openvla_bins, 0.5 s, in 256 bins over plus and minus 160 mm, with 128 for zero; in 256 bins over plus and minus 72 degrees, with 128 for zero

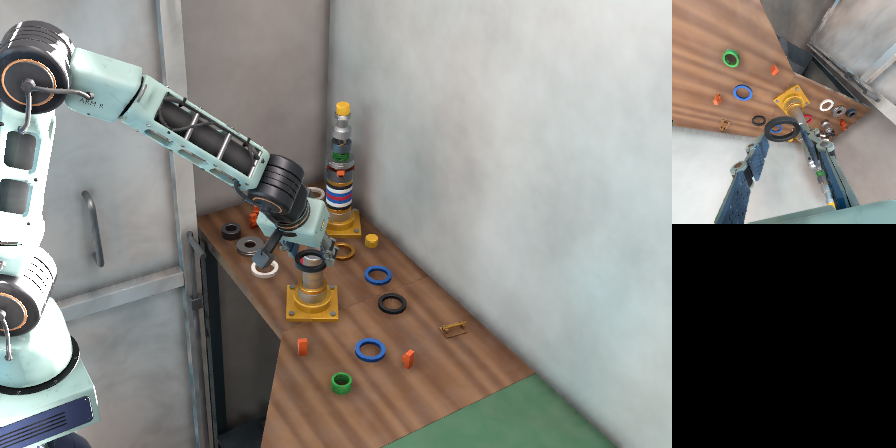R -44 48 1418, 15 37 92, -95 -21 24, 56. Base. Camera 1092, 4 -82 -57

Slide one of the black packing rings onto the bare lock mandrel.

129 47 157 128 128 128 82 128 128 128
